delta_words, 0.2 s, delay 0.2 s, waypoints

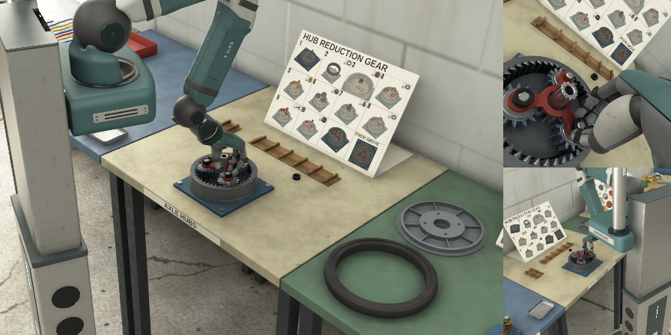R -28 1000 1553, 0 100 1, 85 0 52, 14, tips 14 31 124, 24 60 125, 6 61 125. Base. Camera 1084, 2 54 84, 100 -3 0

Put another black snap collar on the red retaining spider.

R right 0 ccw 1 open 5t500497500i500504500m500503500 B500500500
